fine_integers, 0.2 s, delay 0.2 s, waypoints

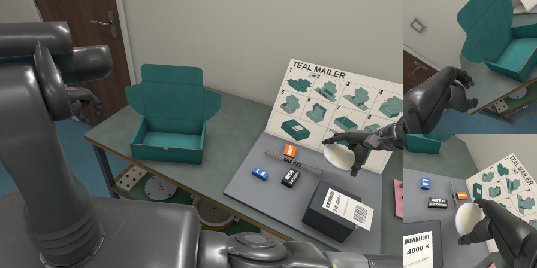R 437 -549 933, -3 -1 -100, 93 36 -3, 96, tips 16 9 128, 24 131 110, 1 126 119, -10 40 66, -21 40 59. L 545 259 953, 16 -7 -98, -89 42 -18, 32, tips 15 -23 125, 24 -70 125, 6 -70 126, -10 -40 66, -21 -39 59. Base. Camera -83 -154 1441, 76 5 -65, 8 -100 3
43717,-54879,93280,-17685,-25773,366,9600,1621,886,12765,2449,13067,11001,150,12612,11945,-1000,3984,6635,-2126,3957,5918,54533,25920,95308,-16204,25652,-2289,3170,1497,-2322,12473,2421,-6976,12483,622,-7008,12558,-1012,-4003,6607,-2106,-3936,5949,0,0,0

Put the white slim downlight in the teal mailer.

47533,-43767,93211,-16128,-26814,307,8960,1560,2750,12749,2456,13064,11004,375,10955,12480,-1005,4003,6624,-2110,3927,5795,54614,25925,95246,-16211,25661,-2298,3248,1510,-2282,12380,2420,-7014,12463,618,-6950,12483,-1023,-4012,6579,-2102,-3883,5947,-11,2,3
